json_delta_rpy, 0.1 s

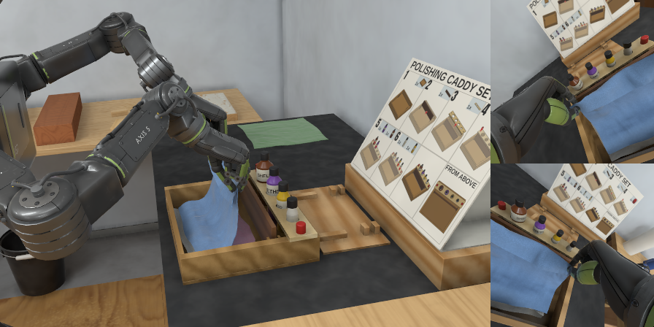R 524 -221 161, 4 6 -100, 100 0 4, 0, tips 16 51 121, 15 65 124, 7 45 63, -10 43 56, -22 42 51. L 523 -8 163, 4 -6 -100, -100 -2 -4, 0, tips 19 -40 123, 21 -54 125, 7 -45 63, -11 -43 56, -22 -42 51. Base. Camera 386 -1121 591, 17 91 -39, 98 -20 -5

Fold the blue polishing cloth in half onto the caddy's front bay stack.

{"right": {"position": {"x": 5.0, "y": -0.1, "z": -4.9}, "rotation": {"roll": 0.0, "pitch": -0.1, "yaw": -0.5}}, "left": {"position": {"x": 5.9, "y": 0.2, "z": -5.5}}}
